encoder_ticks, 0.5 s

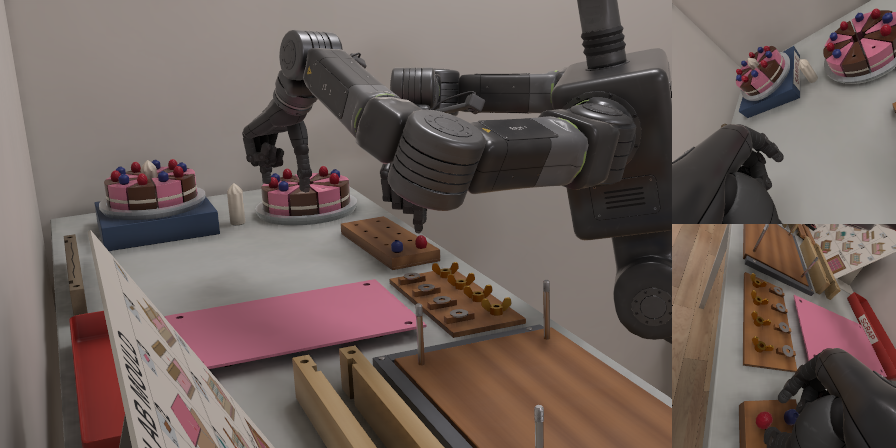R joints 100 4 -79 104 91 -63 4, 325 173 926, 0 0 -100, -11 99 0, 16, tips 15 25 124, 16 68 126, 6 43 74, -10 40 66, -21 39 60. L joints 113 63 -80 105 93 -74 15, 516 258 1012, 0 0 -100, -87 49 0, 53, tips 15 -1 124, 15 -93 125, 6 -44 74, -10 -40 66, -21 -39 59. Torso joints 187. Base. Camera -24 1548 1337, 32 -90 -28, -95 -32 -7
3184,2097,1145,3233,3081,1331,2097,16,15,25,124,16,68,126,6,43,74,-10,40,66,-21,39,60,3334,2765,1136,3244,3106,1209,2217,53,15,-1,124,15,-93,125,6,-44,74,-10,-40,66,-21,-39,59,187,0,0,2048

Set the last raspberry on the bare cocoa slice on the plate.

3173,2097,1132,3237,3065,1339,2101,16,15,25,125,15,69,126,6,43,74,-10,40,66,-21,39,60,3334,2766,1136,3244,3106,1209,2217,53,15,0,124,15,-93,125,6,-44,74,-10,-40,65,-21,-39,60,187,0,0,2048
